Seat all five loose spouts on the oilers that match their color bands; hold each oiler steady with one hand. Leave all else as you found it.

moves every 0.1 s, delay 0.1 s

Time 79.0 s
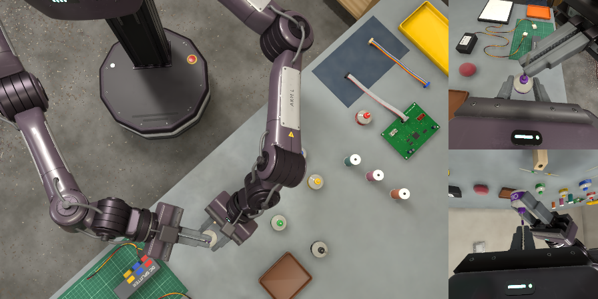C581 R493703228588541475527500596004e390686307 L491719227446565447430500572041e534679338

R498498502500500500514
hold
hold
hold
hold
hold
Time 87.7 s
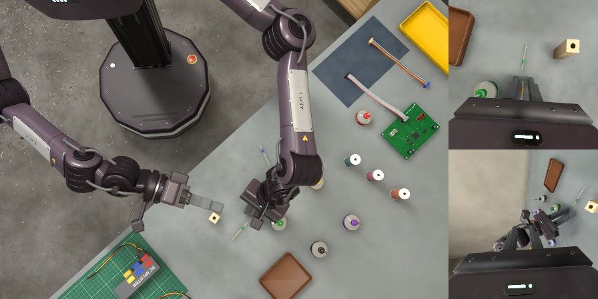C581 R499695246593524471477597507024e374697308 L519747241475591466420500560020e535679339

hold
hold
hold
hold
hold
hold
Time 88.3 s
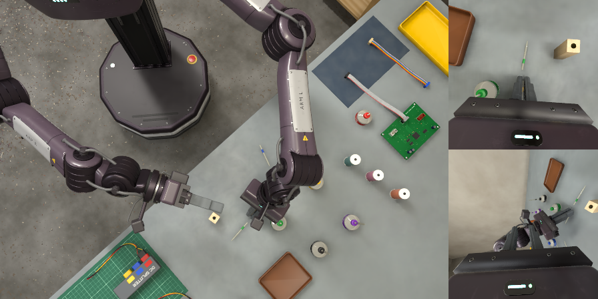C581 R499695246593524471477597507024e374697308 L519747241475591466420500560004e535679339

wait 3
L498490502
L498479501500499500500
L498468500499496502500
L497461500498493504500
L496455500497491506500
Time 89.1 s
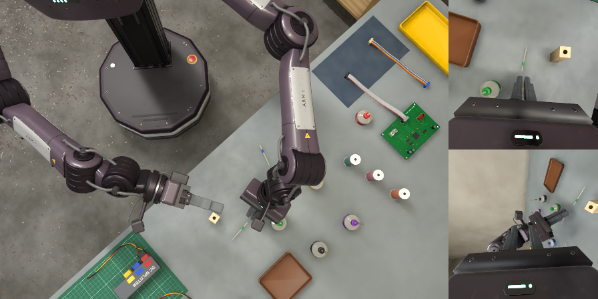C581 R499695246592524471477597507024e374697308 L519739241474590465418499557004e536676339

L494452499496490506500
L492452498497490506500e505485503
R500499501499499500500 L491452498497491506500e505480502
R506499503493497501500 L489452497497491506500e504477500
R512500504487496503500 L489454496498492507500e501477498
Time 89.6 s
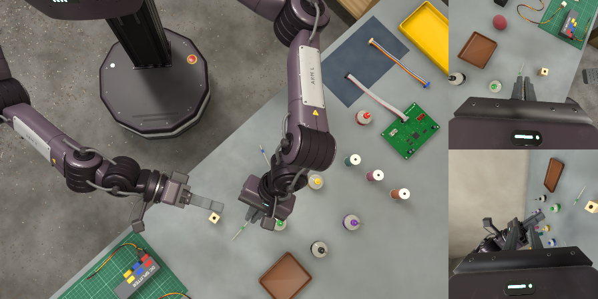C581 R499695246593524471477597506024e374696308 L516714240472585455409493542004e540669343

R512501503487496503500 L488459495498492507500e500478496
R509500502490497502500 L488466493498493506500e498482496
R504500502494498501500 L489480492498494504500e497491494
L491493492498495504500
L494499496
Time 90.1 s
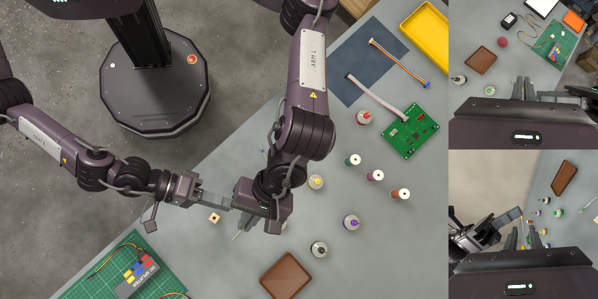C581 R505696247593523473473595486024e377693307 L511695236470580447406484529004e541659343

L497499500
hold
hold
R498499501
hold
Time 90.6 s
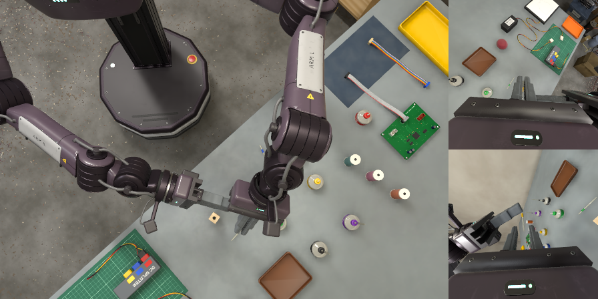C581 R505696247593523473473595486024e377693307 L509695235469578446405482527004e541659343

L499500501
R498499501
L498500501
L498499501
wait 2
R507501499
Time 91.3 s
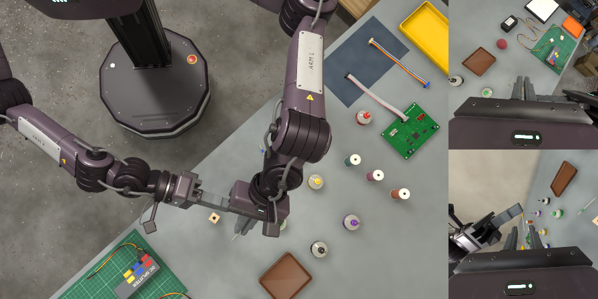C581 R505696247593523473473595486024e377693307 L509695234469578446405482527004e540660343

R515503497
R516503497
R513502497
R508501499
R504500500
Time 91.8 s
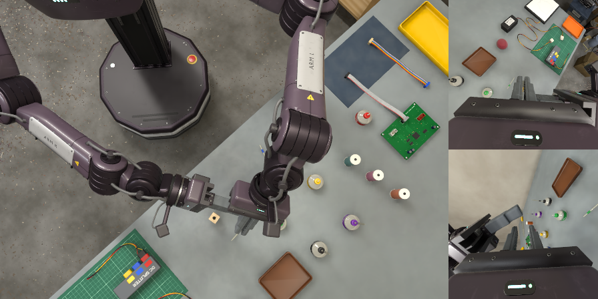C581 R512698245593523473473595486024e384690307 L510695234469578446405482527004e540659343

hold
hold
R499499502500500500476
hold
hold
hold
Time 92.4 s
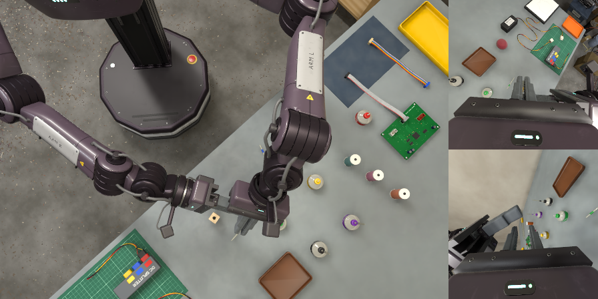C581 R513698245593523473473595486024e386689307 L509695234469578446405482527004e540659343

R498498501
hold
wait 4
L499499502500500500514
hold
hold
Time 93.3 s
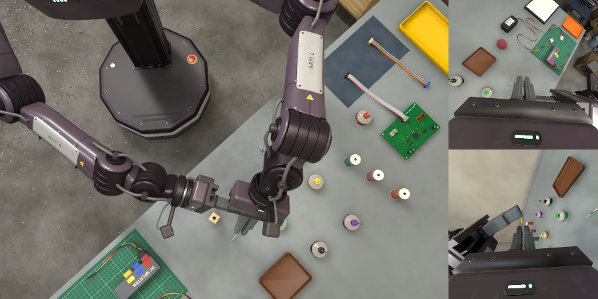C581 R513698244593523473472595486004e386689307 L509695234469578446405482527004e540659343

hold
L498499501
hold
R498499502503501498500 L500495504
R497498501507501496500 L504486510
R496497500511502495500 L514481515498502499540
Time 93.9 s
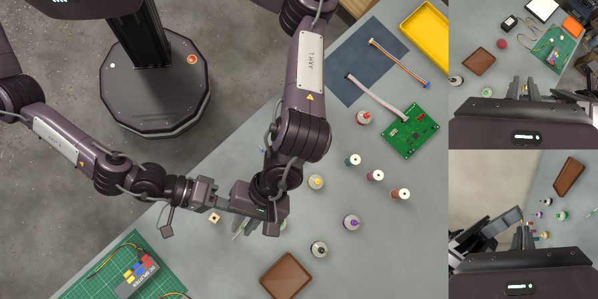C581 R513698244594522473474596488004e386690307 L510694235469578446405482527018e541659343

R495496500514502494500 L528481517495505498540
R494496500516502493500 L539490519494506498540
R493495498516502493500 L543503520495506499540
R492495497516502494500 L543515520496505499540
R491495497516501494500 L542520520496504499539
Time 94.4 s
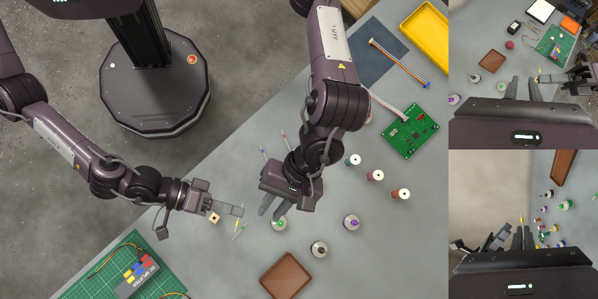C581 R511696243595518474485598514004e386692309 L526689244467575443408486536029e546658354

R491495497516501493500 L540524521496504499500
R491495498516502493500 L538526520496504498500
R492495498516502494500 L537528520496504498500
R492495498516501494500 L536530520496504499500
R494496498512500495500 L533532521496504499500
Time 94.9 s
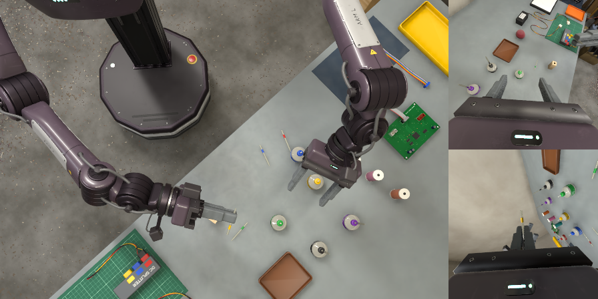C581 R507694241596515477497590544004e386694310 L549703254464571440411492544068e550660367

R497498500506500497500 L531535520496504499500
L526536519495505499500
L519537518495505498500
L510531515496504498500
L502521510497503499500
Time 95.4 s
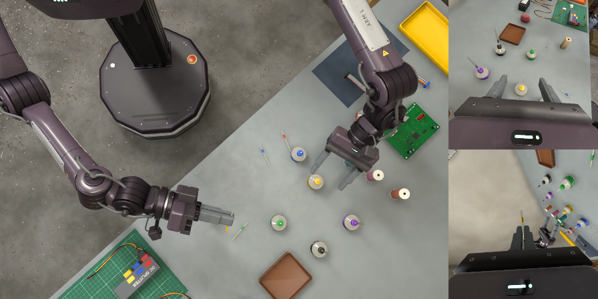C581 R506694240597513478502584554004e386695310 L565723264460567438415498552068e550663372

L499511506
L498504503
hold
hold
hold
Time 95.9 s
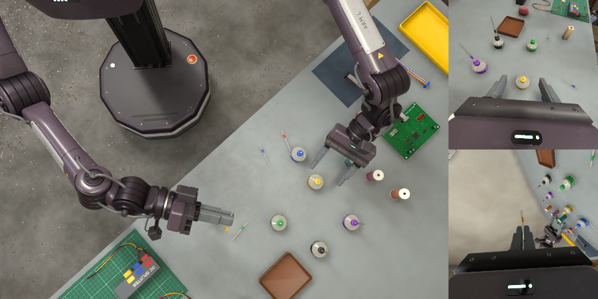C581 R506693240597513478502584554004e386695310 L566729267459566437416500555068e550664373

hold
R499498502
hold
R499498502
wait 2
L496508498
L494518495
L493523494
L493522495
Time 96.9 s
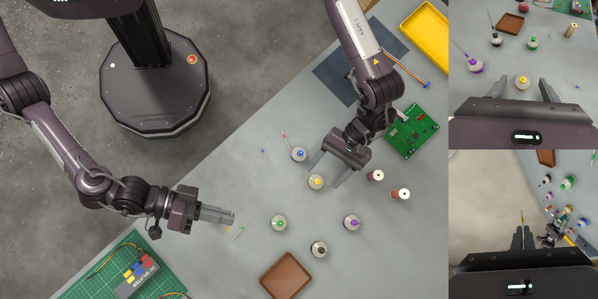C581 R506693240597513478502584554004e386695310 L565735265458566437416499555068e550665372

L494518496
L495514497
L496509498
L497506499
L498503500
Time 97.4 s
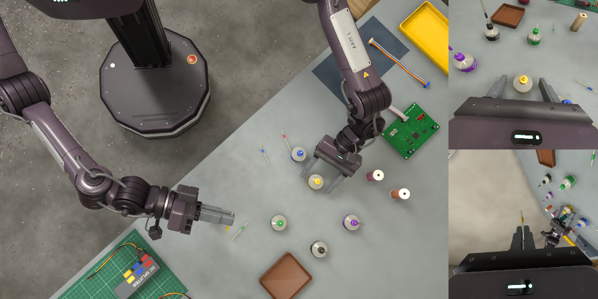C581 R506693240597513478502584554004e386695310 L563743262458566437416499555068e549669368

L498501501
L498500501
hold
L498499501499500500460
L498498501499500500460
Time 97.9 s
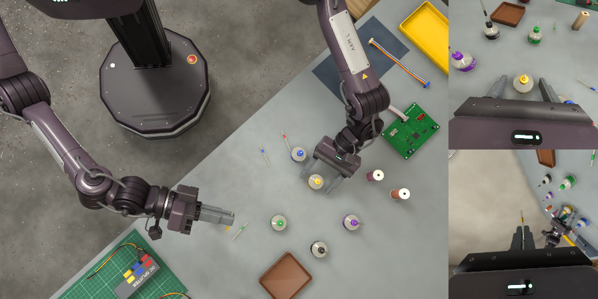C581 R506693240597513478502584554004e386695310 L563744262459566437416500555068e549670367

L499498502500500500460
hold
hold
L498499501500500499460
L498499501500500499460
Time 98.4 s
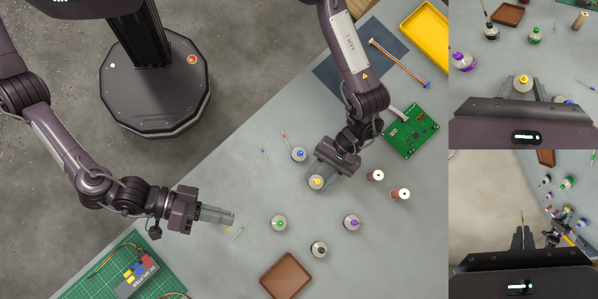C581 R506693240597513478502584554004e386695310 L563744262458565437416500555041e549670367

hold
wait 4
R496497501507500498500 L498489502
R494496499514501495500 L497478501
R493496499516501494500 L493467499500502500500
R494496499516500494500 L485463497500504500500
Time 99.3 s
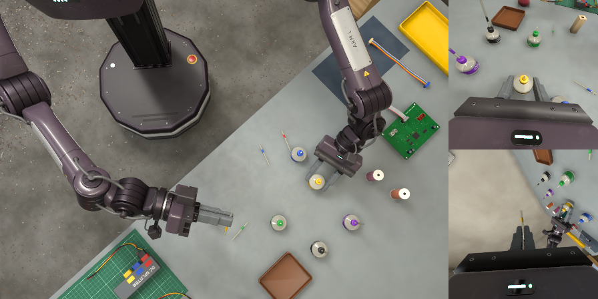C581 R505693240597512478505578563004e387695310 L562740262459566437416500555041e549668369

R495497499516500494500 L473466491500504500500
R495497498517500494500 L463472487500504500500
R496497499517500495500 L457478484500505500500
R497497500516500495500 L456482483500504500500
R497498500516500495500 L455485483500504501500
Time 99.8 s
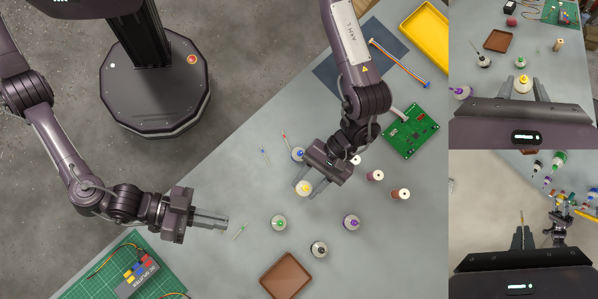C581 R503691238598507481512553584004e389694311 L547724256454566440421500561041e550665368

R497499500517500494500 L455487483499504501500e496501485
R499498501517499494500 L454489483499503500500
R499499501516499495500 L454489482500503500500
R499498501516499495500e502489495 L454491483500503500500
R500499501516499495500 L454492483500504500500
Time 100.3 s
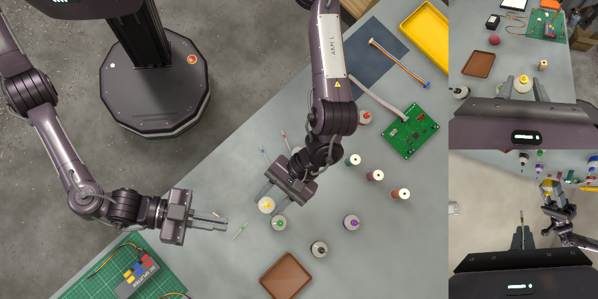C581 R503691237599503484515523596004e391693311 L523718245450565443425500566041e548666361

R499499501513499496500 L457494484500504500500
R500499503510499497500 L462495486500504500500
R499499503 L472496490499504500500
R499499503501500500500 L483497495499504500500
L492498499
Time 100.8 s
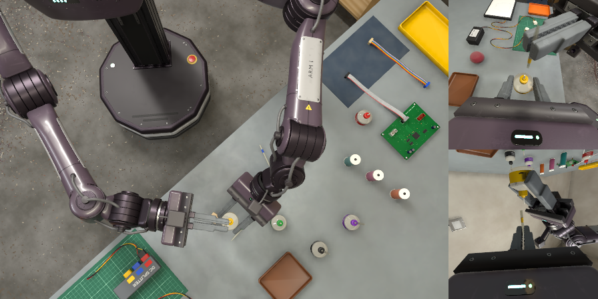C581 R503691237599500486514501599004e392691310 L502715237446565447430500572041e544668350

hold
hold
hold
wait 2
R497499502
hold
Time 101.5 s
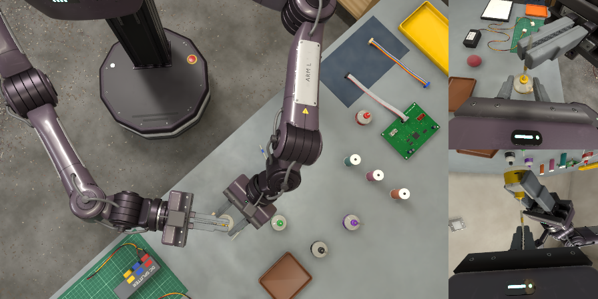C581 R503691237599500485515500599004e392691310 L500715236445565448431500573041e543668348

hold
R498498503
hold
hold
R498500503
R499501503
